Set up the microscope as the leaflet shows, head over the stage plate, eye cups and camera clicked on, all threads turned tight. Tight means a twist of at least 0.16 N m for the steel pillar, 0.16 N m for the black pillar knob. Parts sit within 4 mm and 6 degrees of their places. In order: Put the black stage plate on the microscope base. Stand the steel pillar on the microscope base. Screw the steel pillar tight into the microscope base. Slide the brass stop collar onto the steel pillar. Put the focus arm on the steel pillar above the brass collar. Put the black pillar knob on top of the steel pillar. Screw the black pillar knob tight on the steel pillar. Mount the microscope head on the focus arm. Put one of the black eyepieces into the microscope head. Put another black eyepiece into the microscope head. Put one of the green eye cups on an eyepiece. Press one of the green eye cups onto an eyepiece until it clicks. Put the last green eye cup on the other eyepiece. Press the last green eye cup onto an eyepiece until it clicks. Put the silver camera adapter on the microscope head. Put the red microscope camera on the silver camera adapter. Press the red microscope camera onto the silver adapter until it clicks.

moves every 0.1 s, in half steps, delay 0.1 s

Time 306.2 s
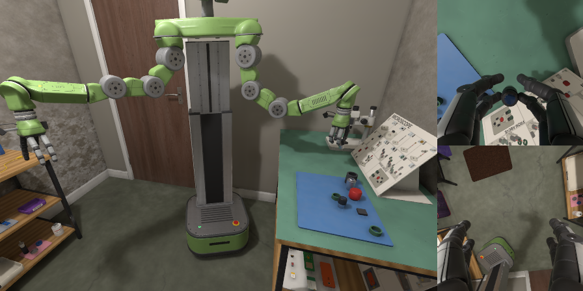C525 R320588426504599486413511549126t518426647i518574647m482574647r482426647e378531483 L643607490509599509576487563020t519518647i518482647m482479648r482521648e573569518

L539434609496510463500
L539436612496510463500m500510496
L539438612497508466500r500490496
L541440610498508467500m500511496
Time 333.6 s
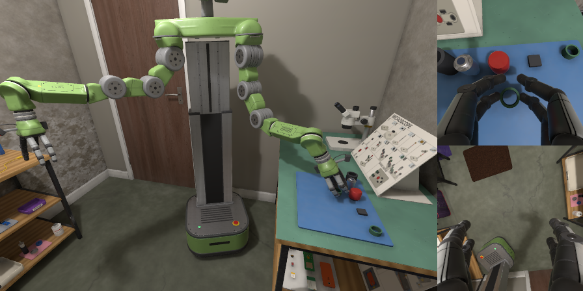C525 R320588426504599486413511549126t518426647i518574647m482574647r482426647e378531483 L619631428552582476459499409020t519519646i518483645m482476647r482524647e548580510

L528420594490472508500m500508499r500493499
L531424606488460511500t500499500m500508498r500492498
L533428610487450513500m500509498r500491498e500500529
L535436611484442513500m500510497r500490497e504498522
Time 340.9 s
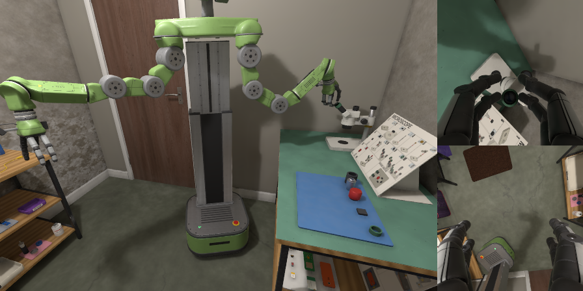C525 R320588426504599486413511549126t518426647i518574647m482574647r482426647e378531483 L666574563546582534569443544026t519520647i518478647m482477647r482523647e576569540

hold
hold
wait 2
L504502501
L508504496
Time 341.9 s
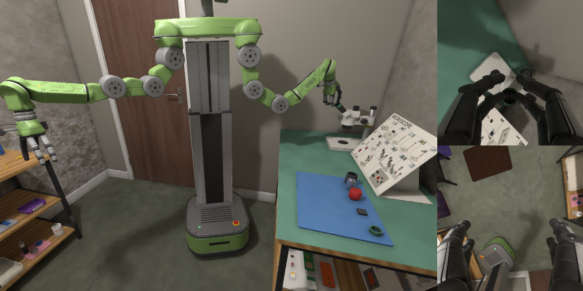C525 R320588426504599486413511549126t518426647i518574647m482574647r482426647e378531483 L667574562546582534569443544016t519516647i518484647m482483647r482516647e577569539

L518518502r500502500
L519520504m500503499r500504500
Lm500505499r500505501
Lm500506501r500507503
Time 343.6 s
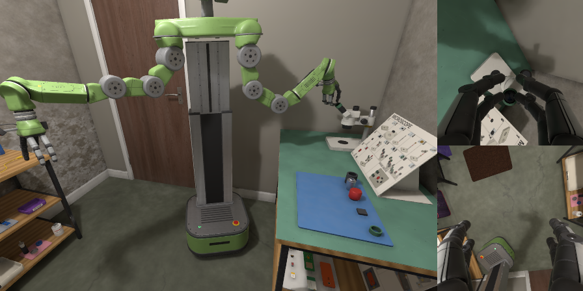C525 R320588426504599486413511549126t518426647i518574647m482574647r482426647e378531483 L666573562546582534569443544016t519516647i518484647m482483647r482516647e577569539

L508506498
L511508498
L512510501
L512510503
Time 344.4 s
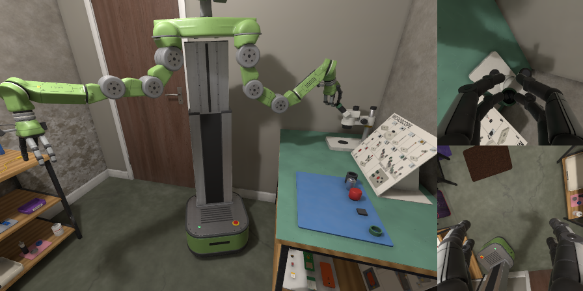C525 R319589426505599486413511549126t518426647i518574647m482574647r482426647e378531483 L668574562547582534569442544016t519516647i518484647m482482646r482515646e578569539

Lm500507501r500506503
Lm500508501r500507503
hold
hold
L512514501
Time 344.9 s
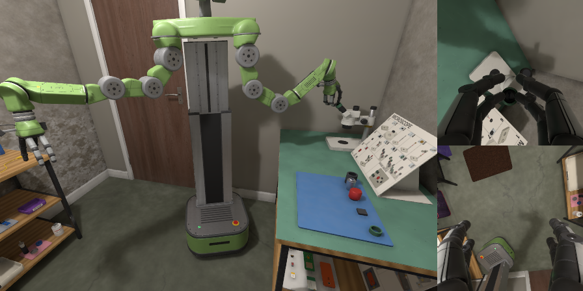C525 R319589426505599486413511549126t518426647i518574647m482574647r482426647e379531483 L668574562547582533569443544016t519516647i518484647m482484647r482516647e578569540

L504508501
L497500501
L492492502m500498498r500499499
L491492503m500493498r500497497
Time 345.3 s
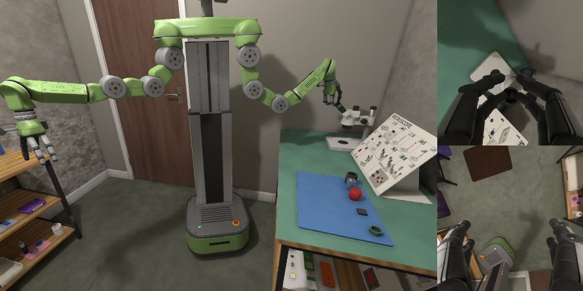C525 R320588426504599486413511549126t518426647i518574647m482574647r482426647e379531483 L667574562546582533570443544016t519516647i518484647m482488648r482518648e578569539

Lm500495499r500496497
L495496504r500499499
R498500503 Lr500501501
hold
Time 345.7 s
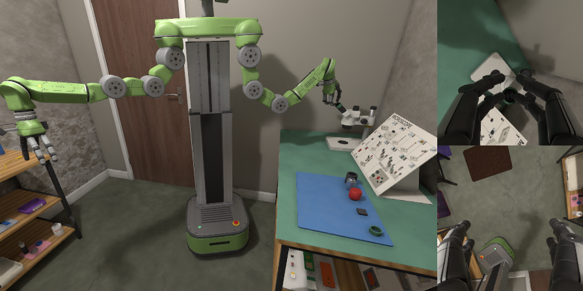C525 R320588426504599486413511549126t518426647i518574647m482574647r482426647e378531483 L666573562546582534569443544016t519516647i518484647m482483646r482515645e577569539

hold
hold
L503502502
hold
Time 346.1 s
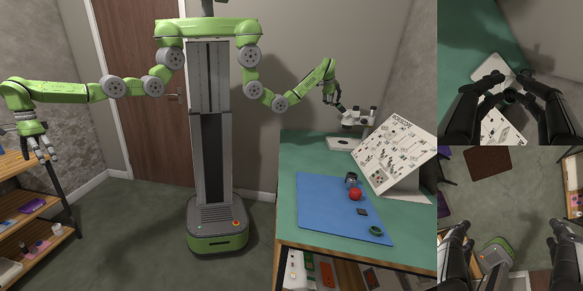C525 R320588426504599486413511549126t518426647i518574647m482574647r482426647e378531483 L666573562546582534569443544016t519516647i518484647m482483646r482516646e577569539

hold
hold
L487486501t500506500i500494500m500495501r500505501
L473474496t500511500i500489500m500490501r500511501
L461474476502502501500t500515500i500484500m500485500r500516500
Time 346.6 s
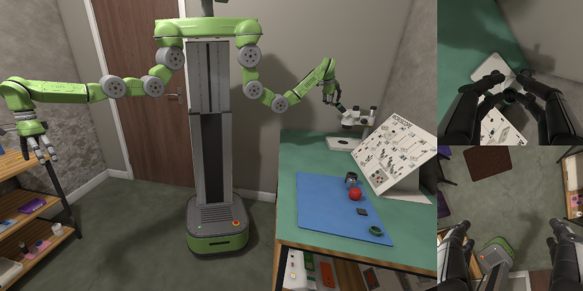C525 R320588426504599486413511549126t518426647i518574647m482574647r482426647e378531483 L665572562546582534569443544019t519518647i518483647m482482646r482517647e577569539

L455482449502506504500t500512500i500487500m500487500
L449496419503514507500
L449510397503522509500
L453522385506532512500r500502500
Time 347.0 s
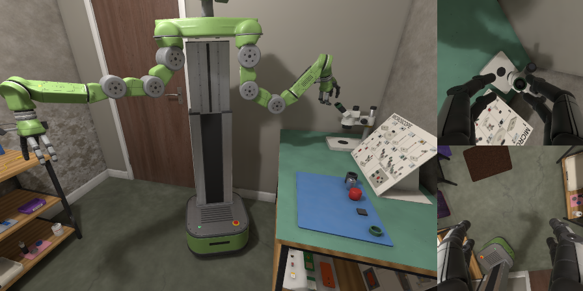C525 R320588426504599486413511549126t518426647i518574647m482574647r482426647e378531483 L658568555546582534571443541048t519532647i518468647m482469647r482531647e571569535

L458528381509542516500r500501500
L461534381510550517500
L463536380509558518500
L465538381510564517500
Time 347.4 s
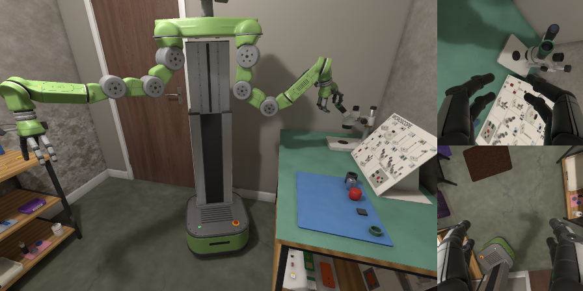C525 R320588426504599486413511549126t518426647i518574647m482574647r482426647e378531483 L647573528547585526585449514052t519534647i518466647m482466647r482533647e562570529

L465540381511570515500
L465542381514576512500
L468542381515580510500
L469544382514582507500
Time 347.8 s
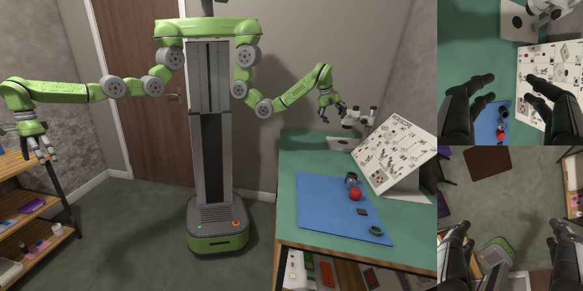C525 R320588426504599486413511549126t518426647i518574647m482574647r482426647e378531483 L639581503547588511585458468052t519534647i518466647m482466647r482533647e556572525

L469544382515584503500
L471544383516586499500
L471544383513586495500
L471546383513586492500
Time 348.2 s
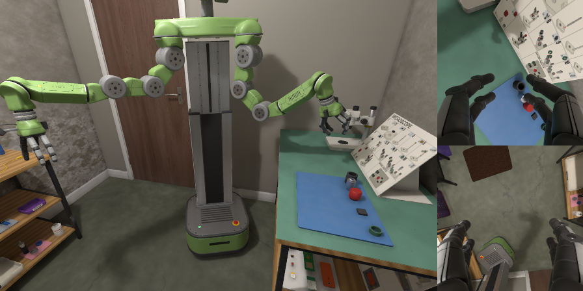C525 R320588426504599486413511549126t518426647i518574647m482574647r482426647e378531483 L633590478546589495553468421052t519534647i518466647m482466647r482533647e553575522

L471546380513584487500
L472548381511580484500
L472548381511578481500
L471550383509572480500
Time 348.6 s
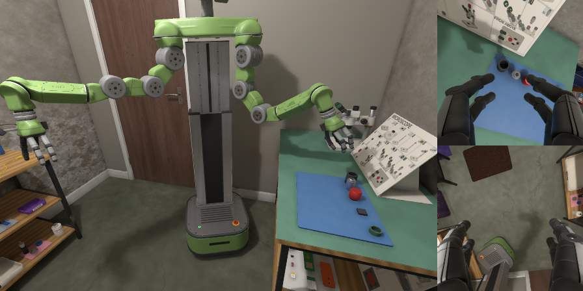C525 R320588426504599486413511549126t518426647i518574647m482574647r482426647e378531483 L626599453545587478498476403052t519534647i518466647m482466647r482533647e551577518

L471550383508566478500
L472552381508560478500
L472552381508554478500
L474552383504546481500
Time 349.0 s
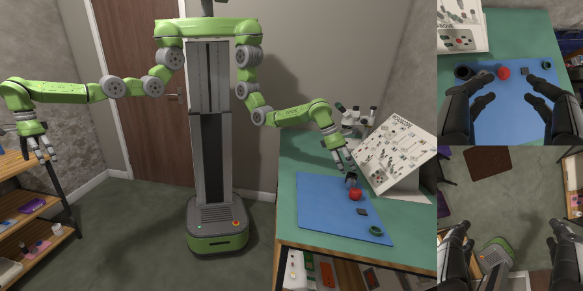C525 R320588426504599486413511549126t518426647i518574647m482574647r482426647e378531483 L620609428544583464451488413052t519534647i518466647m482466647r482533647e551578512

L473552387502536482500
L475550395502526487500
L476546408501518491500
L483538430498510496500
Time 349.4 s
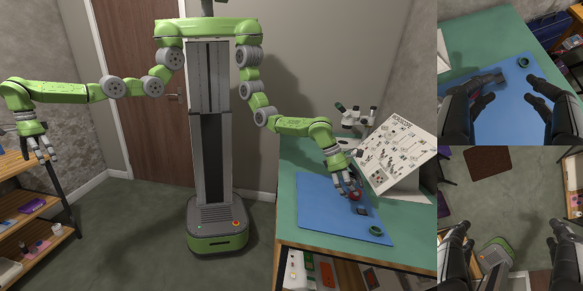C525 R320588426504599486413511549126t518426647i518574647m482574647r482426647e378531483 L615620404543579457430499429052t519534647i518466647m482466647r482533647e553575500

L487528452497506498500
L494516477
L498504492
hold
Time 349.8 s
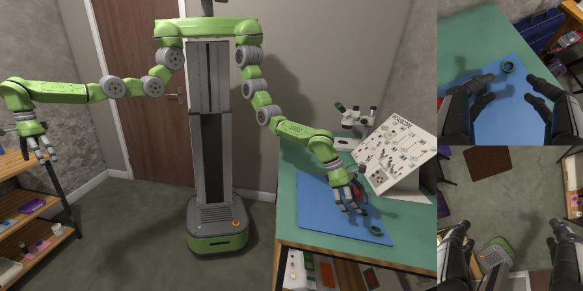C525 R320588426504599486413511549126t518426647i518574647m482574647r482426647e378531483 L612626393543578454426501432052t519534647i518466647m482466647r482533647e554571492

hold
L501500503
hold
B503503500
B511512500
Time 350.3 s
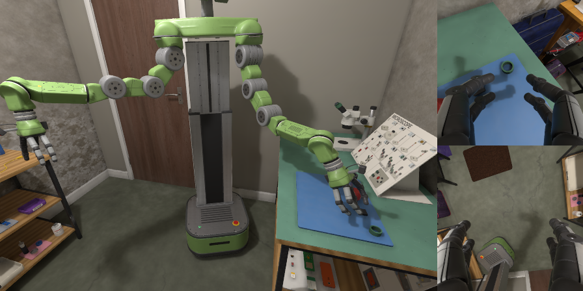C525 R320588426504599486413511549126t518426647i518574647m482574647r482426647e378531483 L612626393543578454426500432052t519534647i518466647m482466647r482533647e554571492

B521522500
B527528500
B524525500
B515516500
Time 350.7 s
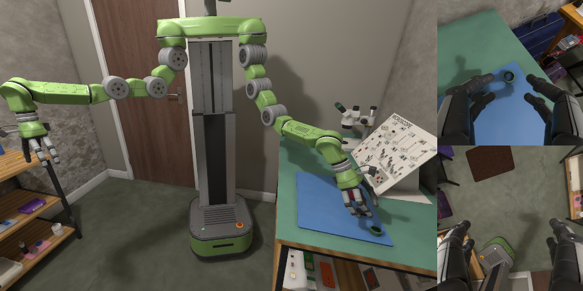C525 R327588421504599485413511549126t518426647i518574647m482574647r482426647e386531477 L619626387543578454426500433052t519534647i518466647m482466647r482533647e562571486

hold
L485480514498500499500
hold
hold
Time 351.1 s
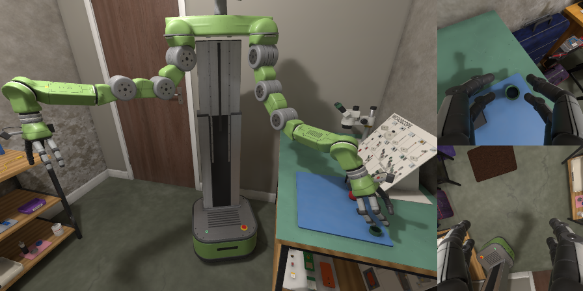C525 R334587416504599486413510549126t518426647i518574647m482574647r482426647e391531474 L625627383542578454426500432052t519534647i518466647m482466647r482533647e566572483

hold
hold
hold
hold
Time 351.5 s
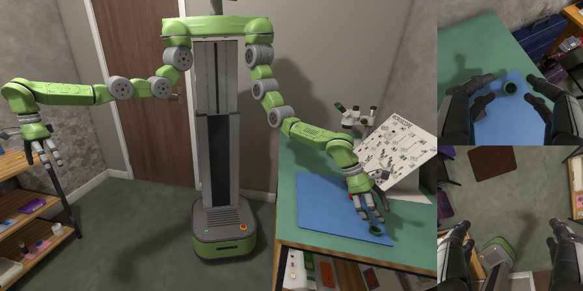C525 R332588417504599486413511549126t518426647i518574647m482574647r482426647e391531474 L624627383542578454426500432052t519534647i518466647m482466647r482533647e566571482

hold
hold
L499512497498500499500
L502530489
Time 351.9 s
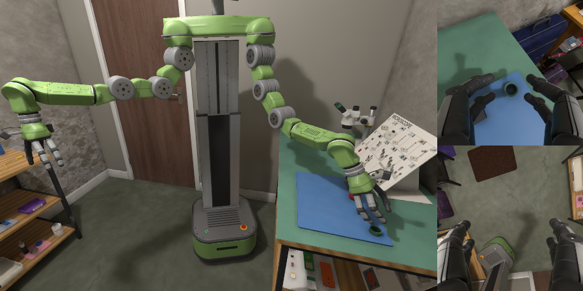C525 R332588417504599486413511549126t518426647i518574647m482574647r482426647e391531474 L624626384542578454426500432052t519534647i518466647m482466647r482533647e566571483

L506542487
L510540490
L509534494
L508526496
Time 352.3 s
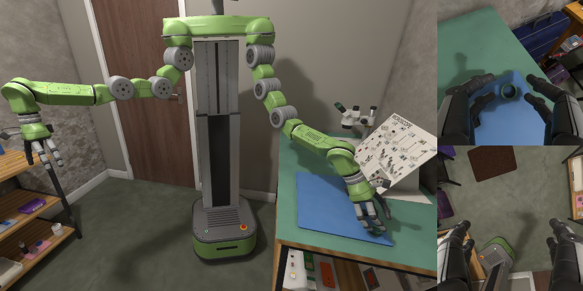C525 R332588417504599486413511549126t518426647i518574647m482574647r482426647e391531474 L625633381543578454426500432052t519534647i518466647m482466647r482533647e567570479

L506516499
L504510501
hold
hold
